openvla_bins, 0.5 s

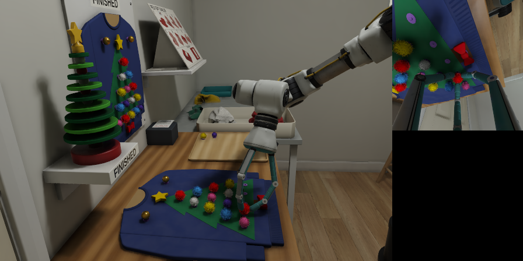R 126 192 722, -25 97 -4, 36 6 -93, 21, tips 0 -15 198, 13 9 199, -17 9 199. Base. Camera 1281, -6 -94 -32

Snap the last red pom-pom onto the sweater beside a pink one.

128 137 131 128 128 128 8 128 132 126 124 125 125 131 126 126 128 128 128
